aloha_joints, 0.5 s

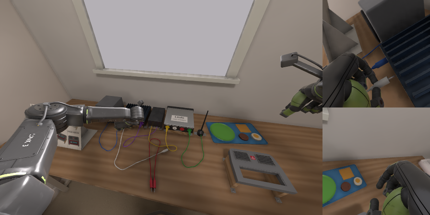R joints 136 65 -110 117 -107 95 -88, 462 -342 1034, 17 4 -99, 71 -70 9, 10, tips 17 29 107, 17 65 108, 6 43 74, -10 40 66, -22 39 59. L joints 87 43 -107 98 -127 102 -30, 511 326 756, 19 9 -98, -2 -99 -10, 0, tips 17 -37 106, 18 -57 108, 6 -44 63, -10 -42 56, -22 -41 51. Torso joints 290. Base. Head 11 38. Camera 107 16 1272, 77 15 -62, 19 -98 0
[1.517, 0.756, -1.868, 1.710, -2.216, 1.778, -0.530, 0.00, 0.017, -0.037, 0.106, 0.018, -0.057, 0.108, 0.006, -0.044, 0.063, -0.010, -0.042, 0.056, -0.022, -0.041, 0.051, 2.368, 1.135, -1.926, 2.045, -1.867, 1.660, -1.540, 0.10, 0.017, 0.029, 0.107, 0.017, 0.065, 0.108, 0.006, 0.043, 0.074, -0.010, 0.040, 0.066, -0.022, 0.039, 0.059, 0.290, 0.000, 0.000, 0.000, 0.196, 0.661]

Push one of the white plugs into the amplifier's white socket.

[1.517, 0.739, -1.866, 1.664, -2.216, 1.761, -0.556, 0.00, 0.020, -0.057, 0.091, 0.024, -0.036, 0.092, 0.006, -0.045, 0.063, -0.011, -0.042, 0.057, -0.022, -0.041, 0.051, 2.367, 1.134, -1.926, 2.044, -1.867, 1.659, -1.540, 0.10, 0.017, 0.029, 0.107, 0.017, 0.064, 0.108, 0.006, 0.043, 0.073, -0.010, 0.040, 0.066, -0.021, 0.039, 0.059, 0.290, 0.000, 0.000, 0.000, 0.195, 0.661]
